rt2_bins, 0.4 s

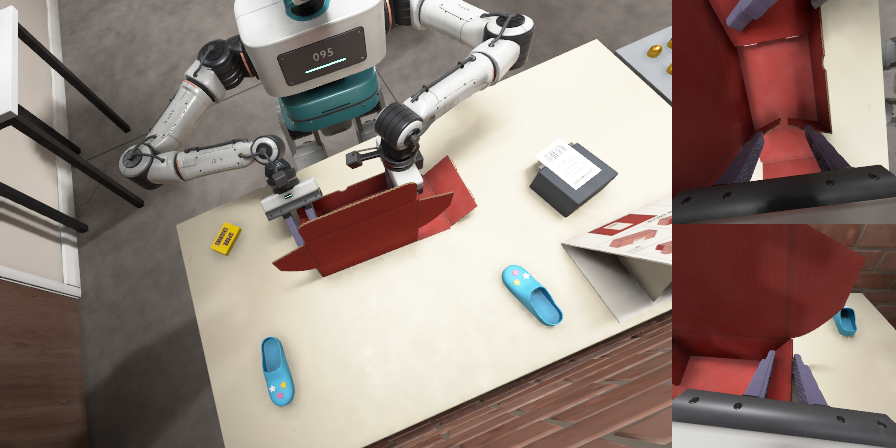R 537 -154 889, 79 10 -61, 4 -99 -10, 33. L 479 62 912, 1 -1 -100, -100 -4 -1, 75. Base. Camera 846 -60 1673, -42 -4 -91, 27 95 -17

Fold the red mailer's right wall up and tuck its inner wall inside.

0 129 117 112 68 121 128 227 128 128 128 128 128 128 103 128 128 128
